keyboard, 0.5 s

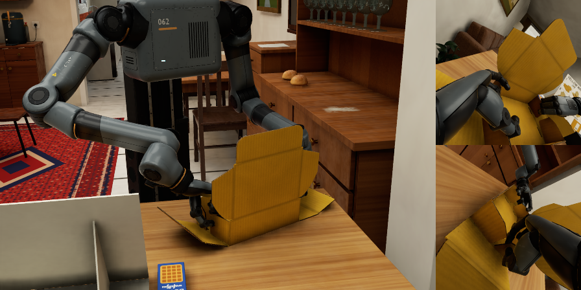R -17 551 1081, 30 92 -26, 80 -10 59, 0, tips 17 34 107, 24 51 108, 6 45 63, -14 42 56. L 145 522 1218, -81 22 -55, -57 -9 81, 40, tips 17 -8 116, 27 -85 118, 6 -44 75, -13 -40 66. Base. Camera 589, -1 30 95, 100 3 0

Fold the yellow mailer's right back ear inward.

R> z13 thumb 0 -10 0 index 1 14 0 middle 0 0 9 ring 0 -2 7 L> x1
